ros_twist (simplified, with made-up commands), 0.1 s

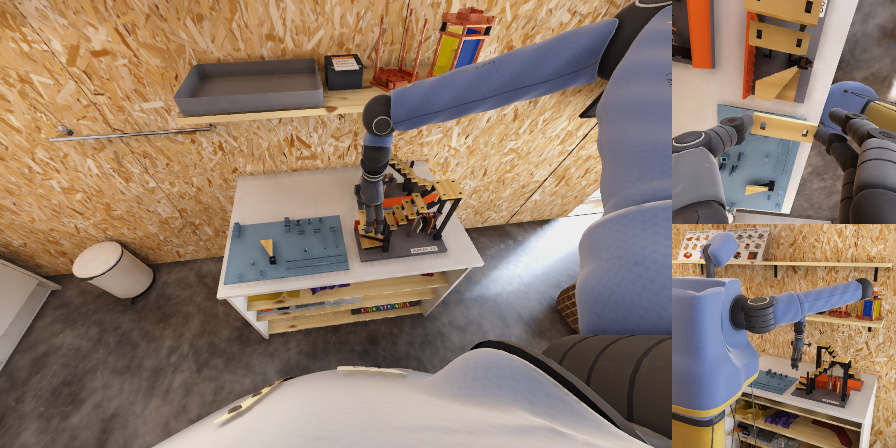R 641 -198 207, -1 1 -100, -99 -11 1, 88, tips 0 -51 176, 15 68 178, -15 51 179. Head -9 52. Camera 132 -18 843, 61 -9 -79, -15 -99 0

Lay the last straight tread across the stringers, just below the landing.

twist: {linear: {x: 0.020, y: -0.215, z: 0.096}, angular: {x: 0.00, y: 0.00, z: 0.00}}
gripper: {position: 0.073}
thumb: {thumb_x: 0.000, thumb_y: 0.000, thumb_z: 0.000}
index: {index_x: 0.000, index_y: 0.000, index_z: 0.000}
middle: {middle_x: 0.000, middle_y: 0.000, middle_z: 0.000}
head: {pan: 0.00, tilt: 0.00}
